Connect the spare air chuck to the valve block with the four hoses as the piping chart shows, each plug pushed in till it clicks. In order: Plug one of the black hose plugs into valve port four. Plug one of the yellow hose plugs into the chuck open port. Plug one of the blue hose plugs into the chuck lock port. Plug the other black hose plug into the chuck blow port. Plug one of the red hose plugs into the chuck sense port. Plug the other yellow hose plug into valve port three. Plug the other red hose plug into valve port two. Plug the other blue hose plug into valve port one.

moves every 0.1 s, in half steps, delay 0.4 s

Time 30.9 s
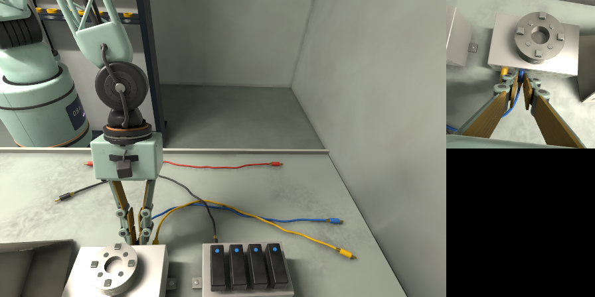C541 R459635322501592462400499495013e412458397

R504498489496498498516
R502498493496500498500
R502498496
R502498499
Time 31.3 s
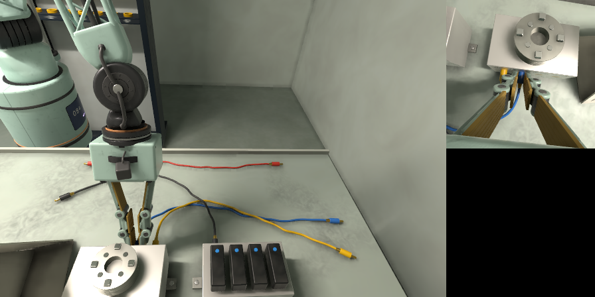C541 R459636321501592462400500495013e411458396

R500496500
R501486504
R500474513
R492466525500506500500
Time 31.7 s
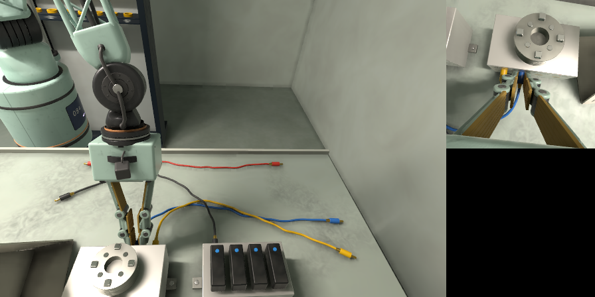C541 R459636321502592461400500495013e411457397

R483462533500514500500
R466464540501528502500
R450468543501542502500
R434472549501554502500
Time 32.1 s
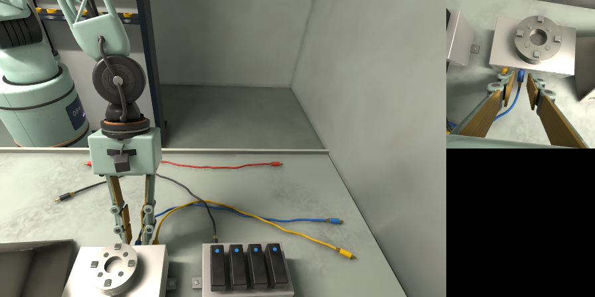C541 R459631324502592460400501497030e409454400

R427474553503560503500
R422476557503564503500
R422476557503566503500
R420476558504568505500
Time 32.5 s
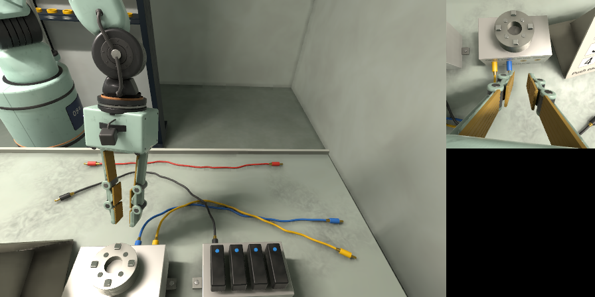C541 R449623334492592461403502525030e406447408

R421476555504568505500
R422476554504566505500
R422478557504566505500
R425486554505564503500
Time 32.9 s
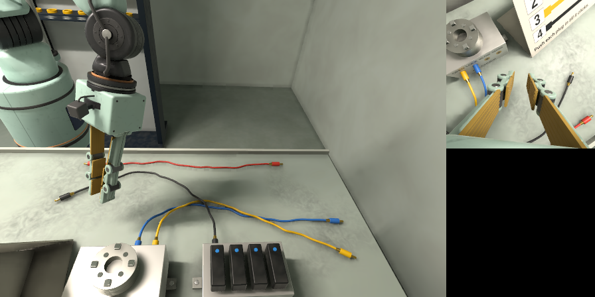C541 R432617346476592470426503567030e402441413

R430490550505560503500
R441498542505552503500
R452504536504542505500
R466506524504530505500
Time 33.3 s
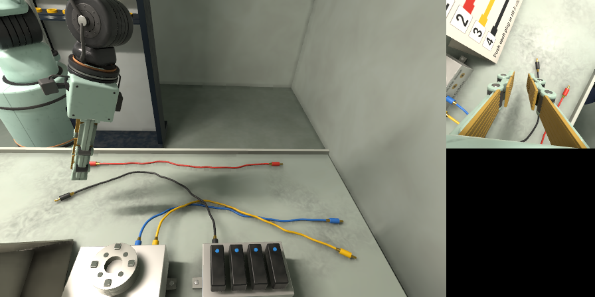C541 R416613358465593485465502594030e395437415

R479506515504520502500
R490504506
hold
hold
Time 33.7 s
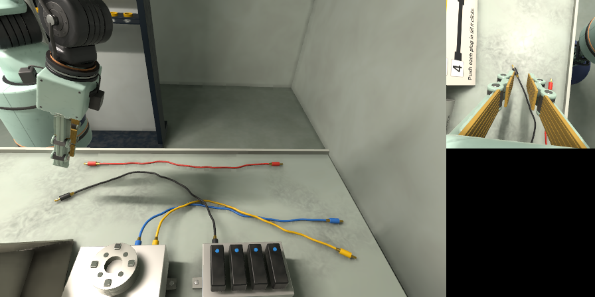C541 R405613366462592497496501600030e391436413

R499508498501496502500
R497518497501488502500
R495530494500478500500
R492542491498470501500
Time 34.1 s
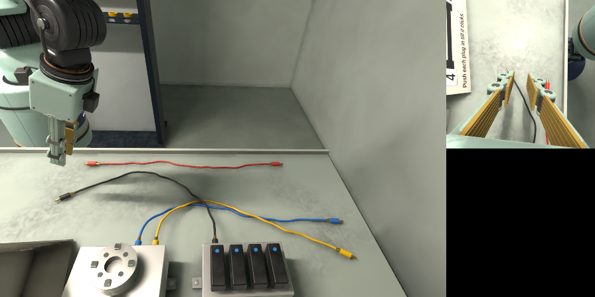C541 R404613367462592500500500600030e391436412

R490554488497460500500
R491562484499454498500
R487562485499452498500
R490564485499454498500
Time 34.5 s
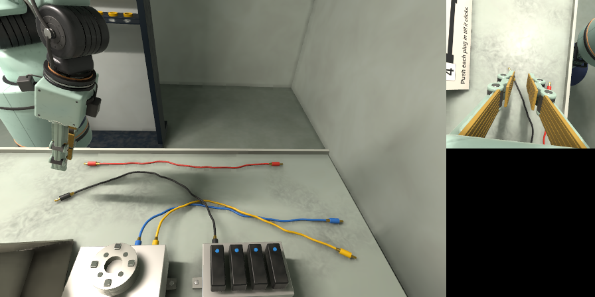C541 R402620366461592495485499599030e394439410

R492554491499462498500
R495544494497472497500
R497536497497484497500
R499532498
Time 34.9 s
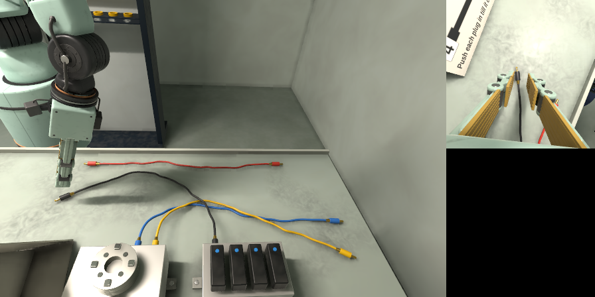C541 R400634362465592482452499588030e401445405

R500522497
R500516500
hold
hold
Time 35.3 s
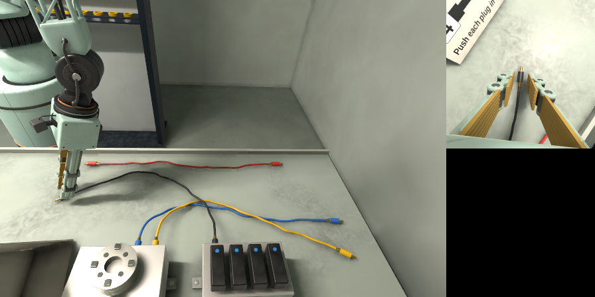C541 R399643361468592477441500581030e405450401

hold
hold
R500500500500500500470
hold
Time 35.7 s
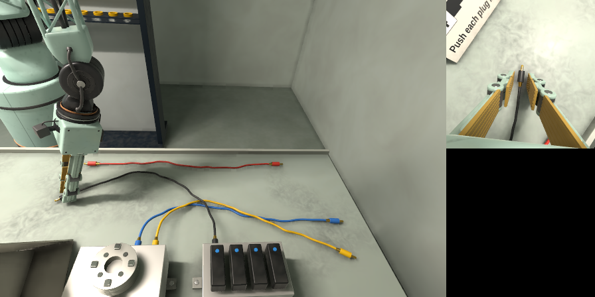C541 R399645361469592477441500581030e406452399

hold
hold
hold
hold
R500498500
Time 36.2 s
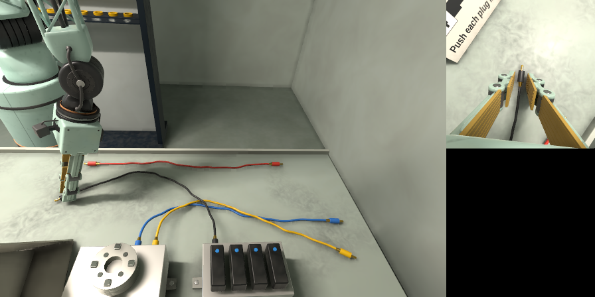C541 R399645361469592477441500581015e406452399

R500488500
R503474497500498500500
R515464493500492500500
R529464485501482502500
R550472475501470502500
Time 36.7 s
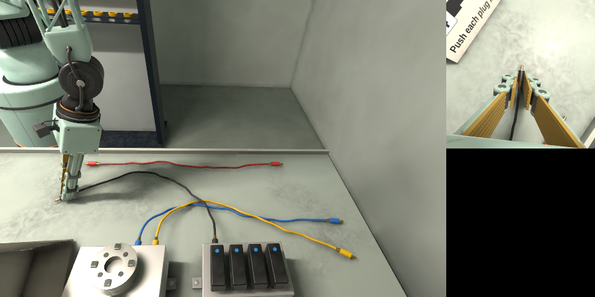C541 R399644361469592477441500581013e406452400

R569482467500460500500
R588488456499448498500
R599490452499440498500
R606492448497438497500
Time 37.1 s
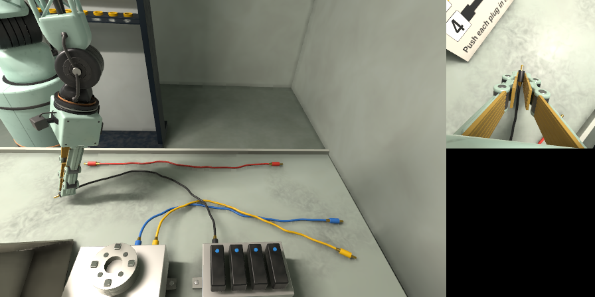C541 R404637359471592475433499574013e403446405

R606494448496438495500
R599494449498442494500
R588494448498448494500
R569498448498460494500
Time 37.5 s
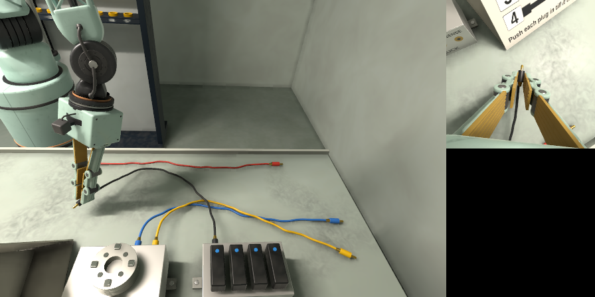C541 R423634349481592466410497542013e406447407

R549502450499474496500
R530504455499486496500
R515504466
R506502482
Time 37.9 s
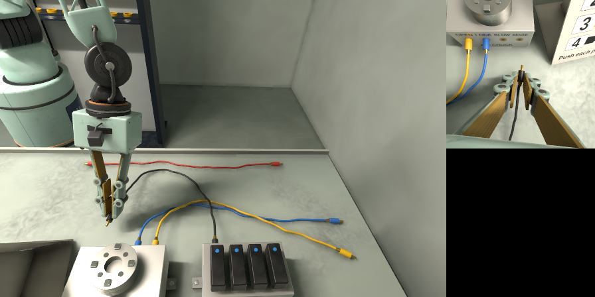C541 R443634338497592462400498504013e407450404

hold
hold
hold
R500500494
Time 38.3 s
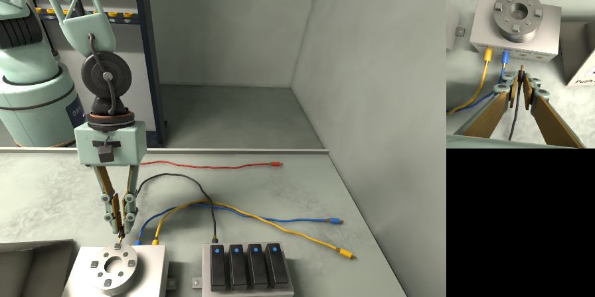C541 R449635330501592462400499495013e407452400

R501500489
R501502489
R501500489
R501498489
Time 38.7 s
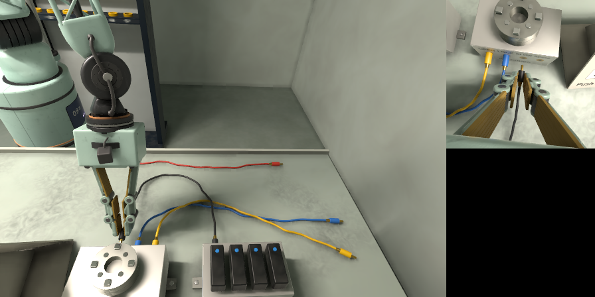C541 R449635330502592461400500495013e407452400

R501500489
R501500489
R501500489
R501500489
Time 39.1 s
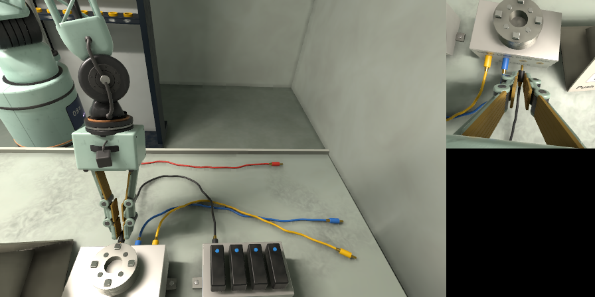C541 R449635327502592461400500495013e407453398

R501500489
R502500487
R501500486
R501500486
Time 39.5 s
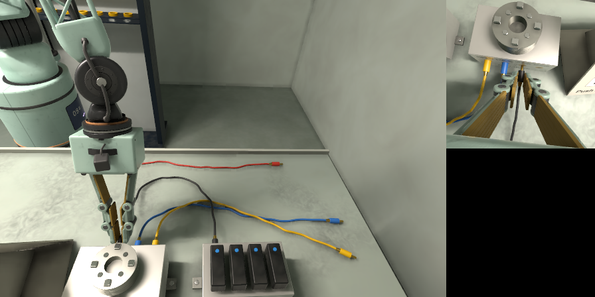C541 R449635325502592461400500495013e406454397

R503498485
R503498482
R503500482
R503500485
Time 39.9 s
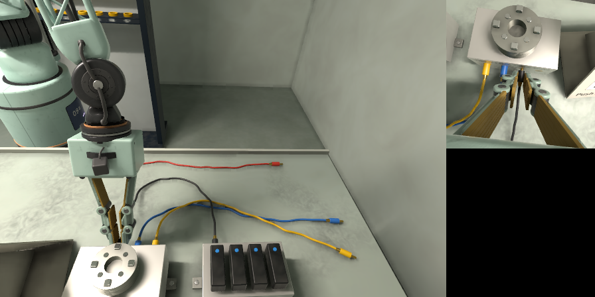C541 R449635323502592462400500495013e406454396

hold
hold
R502498490497500500516
R502498496
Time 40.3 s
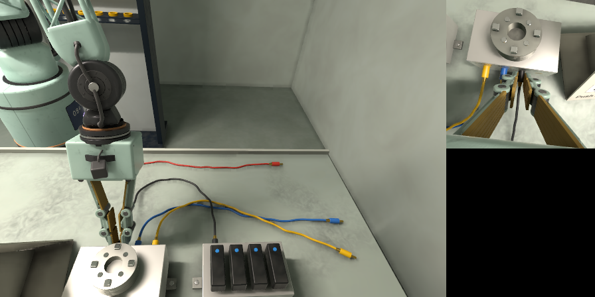C541 R449635322502593463400500495013e406455395

R500498497
R501498504
R501488510
R499476514
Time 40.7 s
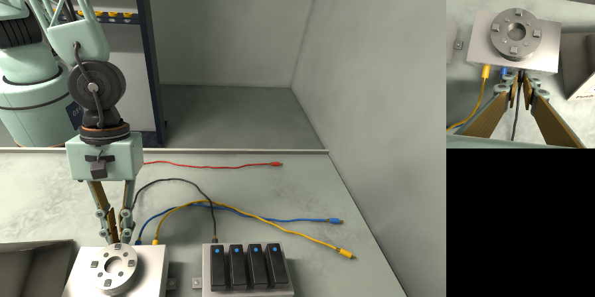C541 R449635321502593462400500495017e406455395

R492468525500506500500
R484466537500514500500
R473472555500526500500
R462482567501538502500
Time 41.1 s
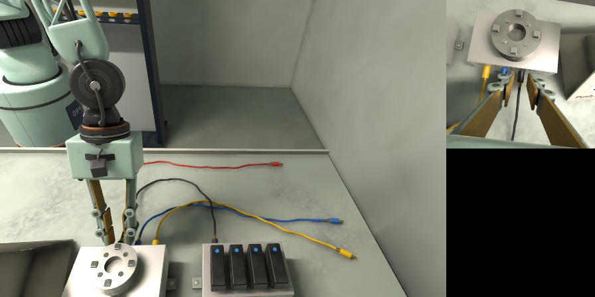C541 R449633322502592461400500495029e405452397

R450492577500552503500
R442498589501560504500
R438498593503564503500
R435498596503566503500
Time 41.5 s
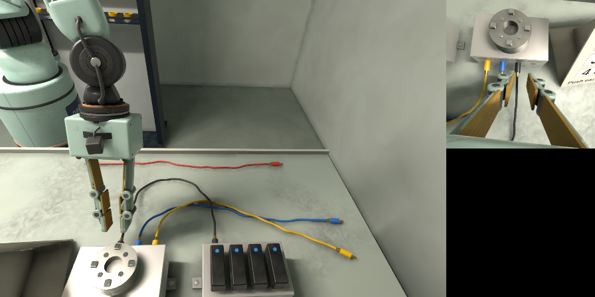C541 R445627332497592461400501509030e403446406

R435500596504566505500
R436500594505566503500
R436500594505566503500
R437500596505566503500
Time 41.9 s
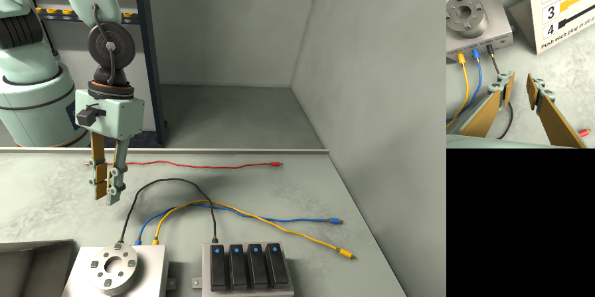C541 R433625351482592465414502551030e405442415

R441504591505562503500
R446506581507558502500
R455508568507550502500
R465508554507538502500
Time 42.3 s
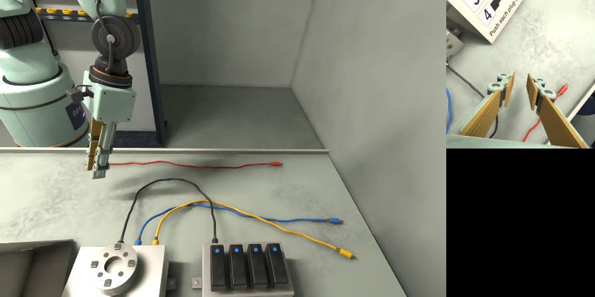C541 R421625369470592476443503582029e405440419

R476508539505528503500
R484506524504518502500
R492504512
R495500504504504502500
